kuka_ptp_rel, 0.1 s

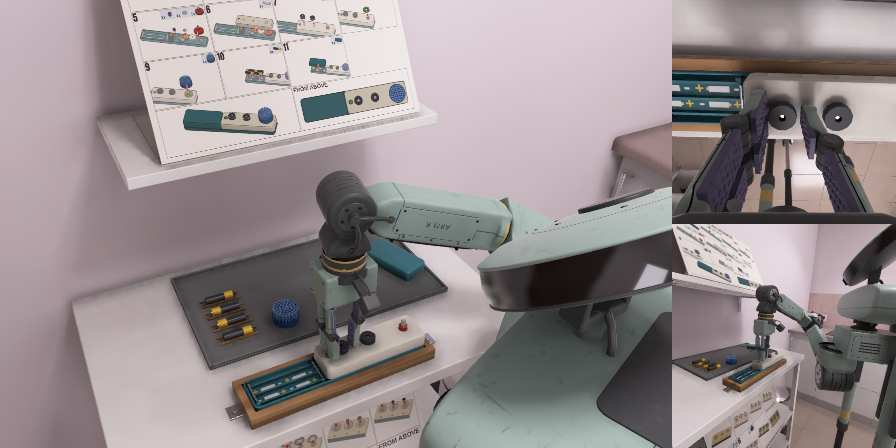R joints 81 109 -50 126 -50 107 -103, 504 -53 932, 0 0 -100, -32 -95 0, 28. Torso joints 495. Base. Camera 38 475 1611, 56 -62 -55, -73 -68 1

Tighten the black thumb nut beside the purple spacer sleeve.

PTP_REL {A1 -0.35, A2 -0.40, A3 0.09, A4 0.00, A5 -0.17, A6 0.39, A7 -12.36}
